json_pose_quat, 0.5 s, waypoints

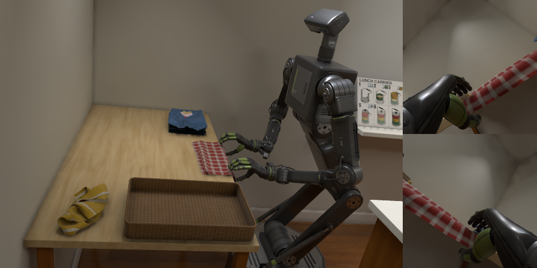R 356 -129 -3, 86 -1 -51, 51 1 86, 61, tips 15 9 124, 21 85 125, 4 85 125, -12 85 121, -28 87 109. L 362 125 -3, 87 0 -50, -50 1 -87, 60, tips 15 -9 124, 21 -84 125, 4 -85 126, -12 -85 122, -28 -87 109. Base. Camera 773 1466 722, -16 -91 -38, -98 12 13
{"right": {"position": [0.356, -0.129, -0.003], "rotation": [0.355, 0.614, 0.614, 0.345], "gripper": 0.061, "thumb": [0.015, 0.009, 0.124], "index": [0.021, 0.085, 0.125], "middle": [0.004, 0.085, 0.125], "ring": [-0.012, 0.085, 0.121], "little": [-0.028, 0.087, 0.109]}, "left": {"position": [0.362, 0.125, -0.003], "rotation": [0.357, -0.610, 0.613, -0.354], "gripper": 0.060, "thumb": [0.015, -0.009, 0.124], "index": [0.021, -0.084, 0.125], "middle": [0.004, -0.085, 0.126], "ring": [-0.012, -0.085, 0.122], "little": [-0.028, -0.087, 0.109]}, "base": [0.000, 0.000, 0.000]}

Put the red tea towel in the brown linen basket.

{"right": {"position": [0.380, -0.130, -0.003], "rotation": [0.355, 0.614, 0.615, 0.345], "little": [-0.027, 0.087, 0.109]}, "left": {"position": [0.383, 0.125, -0.003], "rotation": [0.356, -0.610, 0.613, -0.353], "little": [-0.027, -0.087, 0.109]}}
